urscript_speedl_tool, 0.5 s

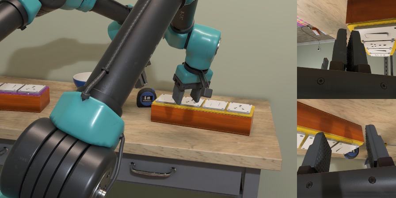R 124 377 1201, -17 93 33, -89 -1 -45, 52. L -12 386 1363, 35 86 -36, 75 -2 66, 5. Camera 506, 1 31 95, 100 -3 0

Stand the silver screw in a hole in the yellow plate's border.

speedl(in_tool([-0.005, 0.019, 0.001, 0.20, 0.14, 0.19]), a=5) # right
rq_move(114) # right
speedl(in_tool([-0.041, 0.002, -0.013, -0.04, -0.48, -1.15]), a=5) # left
rq_move(254) # left
